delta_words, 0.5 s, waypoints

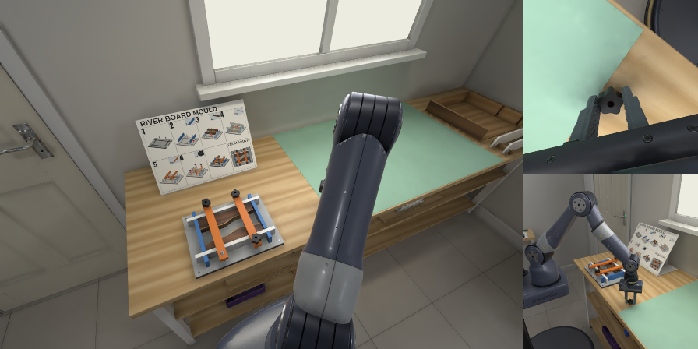R 246 715 547, -1 100 0, -29 0 -96, 31. Base. Camera 1524, 0 71 71, 100 0 0

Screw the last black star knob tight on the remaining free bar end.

R left 49 up 74 near 27 ccw 17 close 31 B500500500
